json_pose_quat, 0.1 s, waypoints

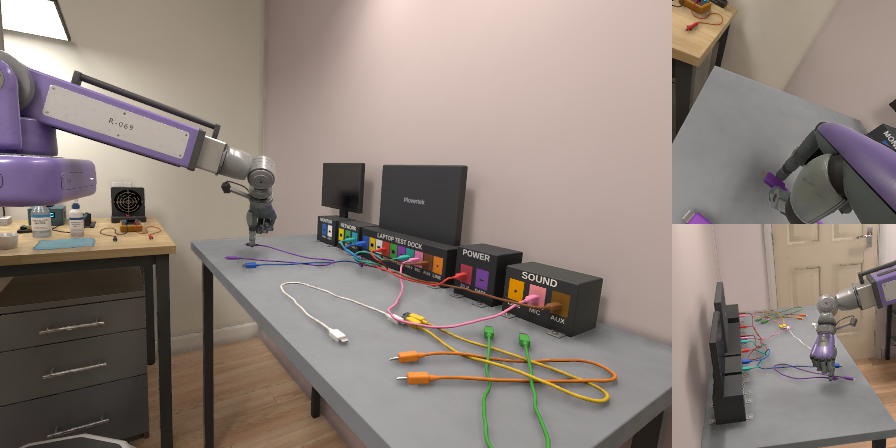R 537 138 40, -12 1 -99, 30 95 -2, 0, tips 14 36 122, 16 59 122, 7 31 72, -8 28 66, -17 31 57. Base. Camera 405 -894 248, 35 93 -14, 94 -34 5
{"arm": {"position": [0.537, 0.138, 0.040], "rotation": [0.059, -0.151, -0.987, 0.003], "gripper": 0.000, "thumb": [0.014, 0.036, 0.122], "index": [0.016, 0.059, 0.122], "middle": [0.007, 0.031, 0.072], "ring": [-0.008, 0.028, 0.066], "little": [-0.017, 0.031, 0.057]}, "base": [0.000, 0.000, 0.000]}

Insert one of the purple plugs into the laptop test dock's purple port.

{"arm": {"position": [0.576, 0.140, 0.055], "rotation": [0.063, -0.237, -0.970, -0.001], "thumb": [0.016, 0.046, 0.117], "index": [0.017, 0.050, 0.119], "middle": [0.007, 0.032, 0.071], "ring": [-0.008, 0.028, 0.065], "little": [-0.017, 0.031, 0.058]}}
